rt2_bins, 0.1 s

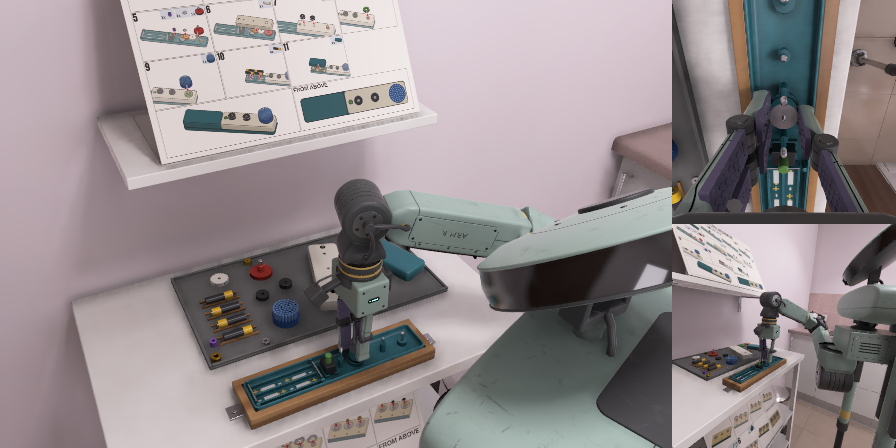R 494 -77 913, -1 0 -100, -94 34 0, 22. Base. Camera 38 475 1611, 56 -62 -55, -73 -68 1

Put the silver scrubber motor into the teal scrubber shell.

0 128 128 126 128 128 128 220 128 128 128
